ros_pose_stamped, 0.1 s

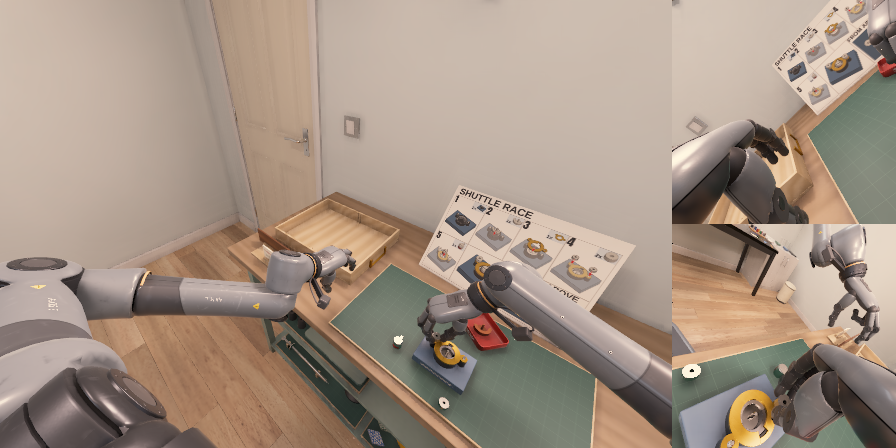R 542 5 876, -1 -1 -100, -30 95 0, 10, tips 16 34 122, 25 60 124, 6 61 124, -13 41 60. L 549 280 927, 34 4 -94, -92 21 -33, 69, tips 16 -4 124, 27 -89 125, 6 -89 125, -13 -40 67. Camera 126 44 1440, 71 41 -57, 50 -87 0
right_pose: {position: {x: 0.5424, y: 0.0054, z: 0.8762}, orientation: {x: 0.150, y: -0.989, z: 0.003, w: 0.006}}
right_gripper: {position: 0.0098}
right_thumb: {thumb_x: 0.0164, thumb_y: 0.0345, thumb_z: 0.1224}
right_index: {index_x: 0.0247, index_y: 0.0602, index_z: 0.1241}
right_middle: {middle_x: 0.0056, middle_y: 0.0613, middle_z: 0.1237}
right_ring: {ring_x: -0.0133, ring_y: 0.0405, ring_z: 0.0598}
left_pose: {position: {x: 0.5494, y: 0.2795, z: 0.9265}, orientation: {x: -0.623, y: 0.763, z: -0.093, w: 0.149}}
left_gripper: {position: 0.0687}
left_thumb: {thumb_x: 0.0164, thumb_y: -0.0041, thumb_z: 0.1236}
left_index: {index_x: 0.0274, index_y: -0.0893, index_z: 0.1249}
left_middle: {middle_x: 0.0056, middle_y: -0.0892, middle_z: 0.1245}
left_ring: {ring_x: -0.0131, ring_y: -0.0404, ring_z: 0.0666}

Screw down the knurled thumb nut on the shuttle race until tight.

right_pose: {position: {x: 0.5425, y: 0.0059, z: 0.8761}, orientation: {x: -0.001, y: -1.000, z: 0.001, w: 0.002}}
right_gripper: {position: 0.0000}
right_thumb: {thumb_x: 0.0205, thumb_y: 0.0594, thumb_z: 0.1119}
right_index: {index_x: 0.0237, index_y: 0.0457, index_z: 0.1191}
right_middle: {middle_x: 0.0056, middle_y: 0.0488, middle_z: 0.1182}
right_ring: {ring_x: -0.0132, ring_y: 0.0410, ring_z: 0.0582}
left_pose: {position: {x: 0.5495, y: 0.2798, z: 0.9255}, orientation: {x: -0.623, y: 0.763, z: -0.092, w: 0.148}}
left_gripper: {position: 0.0692}
left_thumb: {thumb_x: 0.0165, thumb_y: -0.0042, thumb_z: 0.1236}
left_index: {index_x: 0.0277, index_y: -0.0895, index_z: 0.1249}
left_middle: {middle_x: 0.0056, middle_y: -0.0894, middle_z: 0.1246}
left_ring: {ring_x: -0.0132, ring_y: -0.0406, ring_z: 0.0662}
